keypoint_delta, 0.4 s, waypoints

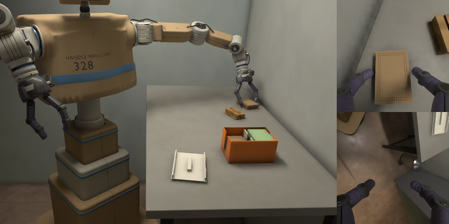R -295 356 709, 41 89 -18, 86 -45 -25, 66, tips 0 -41 146, 0 41 147. L 422 500 1396, 17 86 -48, -94 -1 -35, 72, tips 0 44 146, 0 -44 147. Base. Camera 533, 1 38 92, 100 -3 0

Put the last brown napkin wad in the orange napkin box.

R500500500503498499495502500t500500500i500500500 L499505500521501508482500494t500491499i500516498 B500500500
